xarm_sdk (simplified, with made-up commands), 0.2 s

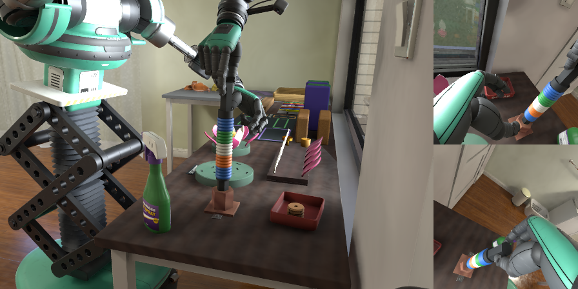R 522 -123 277, 0 -1 -100, 1 -100 1, 8, tips 19 32 124, 15 64 125, 7 45 63, -10 43 56, -22 42 51. L 516 -17 174, 0 -80 -61, -100 -1 1, 55, tips 15 -12 124, 24 -81 125, 6 -82 126, -10 -40 66, -21 -39 60. Base. Camera 800 -821 370, -38 88 -28, 92 40 2
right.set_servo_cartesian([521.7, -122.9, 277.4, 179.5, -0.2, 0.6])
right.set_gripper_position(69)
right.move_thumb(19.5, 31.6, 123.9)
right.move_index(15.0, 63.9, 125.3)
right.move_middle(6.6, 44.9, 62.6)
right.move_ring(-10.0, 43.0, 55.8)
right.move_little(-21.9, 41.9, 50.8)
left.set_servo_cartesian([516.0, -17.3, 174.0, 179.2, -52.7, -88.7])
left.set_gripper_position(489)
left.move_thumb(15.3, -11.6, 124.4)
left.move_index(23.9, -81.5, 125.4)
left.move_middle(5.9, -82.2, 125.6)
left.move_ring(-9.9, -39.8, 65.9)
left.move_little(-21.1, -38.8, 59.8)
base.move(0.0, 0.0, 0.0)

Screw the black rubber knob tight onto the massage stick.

right.set_servo_cartesian([521.0, -122.7, 278.9, 179.5, -0.2, 1.1])
right.set_gripper_position(70)
right.move_thumb(19.5, 30.6, 123.9)
right.move_index(15.0, 64.9, 125.3)
right.move_middle(6.5, 45.0, 62.6)
right.move_ring(-10.1, 43.3, 55.6)
right.move_little(-21.6, 41.9, 50.8)
left.set_servo_cartesian([515.8, -17.3, 174.0, 179.2, -52.7, -88.8])
left.set_gripper_position(488)
left.move_thumb(15.3, -11.5, 124.4)
left.move_index(23.8, -81.7, 125.4)
left.move_middle(5.9, -82.0, 125.6)
left.move_ring(-9.9, -39.9, 66.0)
left.move_little(-20.8, -38.7, 59.7)
base.move(0.0, 0.1, 0.0)
